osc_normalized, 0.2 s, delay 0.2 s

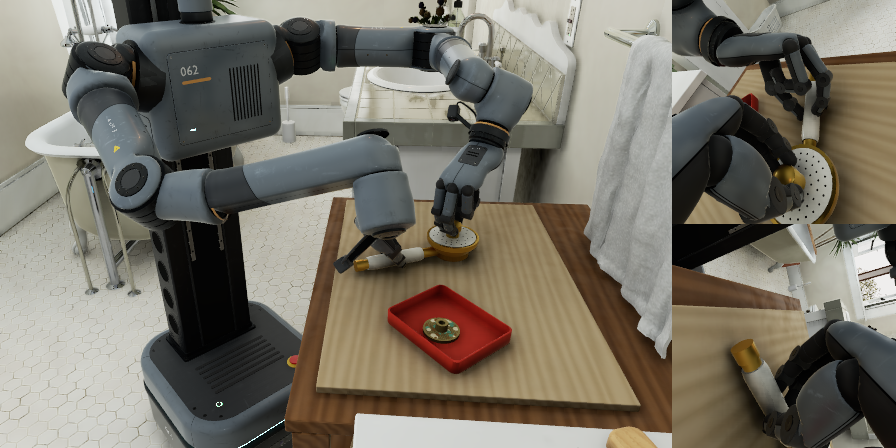R 552 53 33, 5 54 -84, -96 27 11, 15, tips 16 25 123, 25 59 124, 6 55 124, -14 43 56. L 592 155 72, 1 0 -100, -17 99 0, 16, tips 17 -30 123, 25 -63 124, 6 -63 125, -13 -42 57. Camera 1071 -498 490, -68 56 -47, 64 77 -1

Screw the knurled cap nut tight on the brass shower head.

[0.000, 0.000, 0.000, 0.000, 0.000, 0.000, 0.99, 0.003, 0.018, -0.009, 0.000, -0.009, -0.003, 0.000, -0.006, -0.006, 0.000, 0.000, 0.000, 0.005, 0.007, -0.001, -0.004, 0.002, -0.606, 0.97, -0.001, 0.020, 0.011, 0.003, -0.006, 0.003, 0.000, -0.015, 0.009, 0.000, 0.000, 0.000]
